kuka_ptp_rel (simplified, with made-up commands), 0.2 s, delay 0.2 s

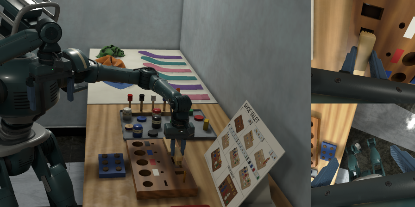R joints 123 30 -83 92 -59 111 -105, 397 -117 398, 0 0 -100, -10 -100 0, 110. L joints 73 58 -74 85 -99 91 -12, 502 372 82, 0 1 -100, -61 -79 -1, 27. Torso joints 360. Base. Camera 1328 -725 859, -61 70 -39, 74 67 5

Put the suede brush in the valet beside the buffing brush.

L: PTP_REL {A1 -0.39, A2 0.05, A3 -0.12, A4 0.06, A5 -0.15, A6 -0.48, A7 -0.23}
L: GRIP(0.0)
